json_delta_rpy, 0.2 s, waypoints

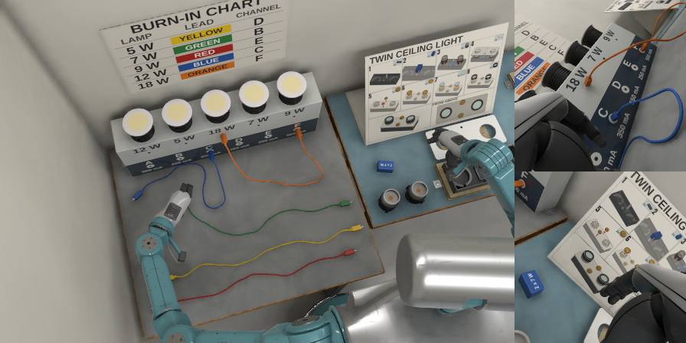R 443 -271 154, -8 0 -100, 100 0 -8, 96, tips 15 -12 123, 21 106 124, 4 106 125. L 563 431 63, 57 -15 -80, -55 66 -52, 18, tips 15 -24 124, 15 -70 126, 6 -43 74. Base. Camera 63 342 1445, 35 -9 -93, -27 -96 -1

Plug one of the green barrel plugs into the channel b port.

{"right": {"position": {"x": 0.1, "y": 0.1, "z": -0.5}}, "left": {"position": {"x": -2.4, "y": 1.0, "z": 1.1}, "rotation": {"roll": -6.8, "pitch": 1.7, "yaw": 6.0}, "thumb": {"thumb_x": 0.1, "thumb_y": 0.1, "thumb_z": 0.0}, "index": {"index_x": -0.1, "index_y": -0.4, "index_z": -0.1}, "middle": {"middle_x": 0.4, "middle_y": 0.0, "middle_z": 0.3}}, "base": {"forward": 0.2, "left": 0.0, "turn_left": 0.0}}
